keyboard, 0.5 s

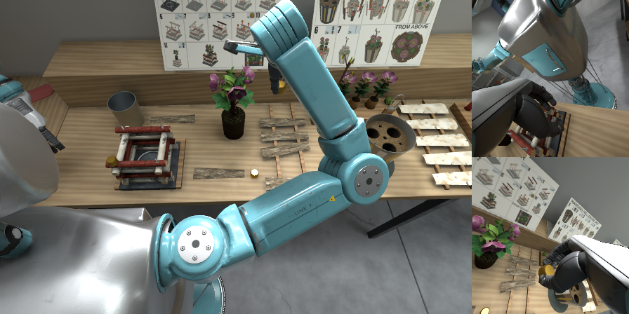R 102 418 453, 0 100 0, 48 0 88, 19, tips 15 30 124, 24 63 125, 6 66 125. L -510 553 379, -1 100 0, -75 -1 66, 36, tips 15 -22 124, 24 -72 126, 6 -72 125. Base. Camera 787, 0 86 51, 100 1 0

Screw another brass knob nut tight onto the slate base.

R> a139 r1 w17 x15
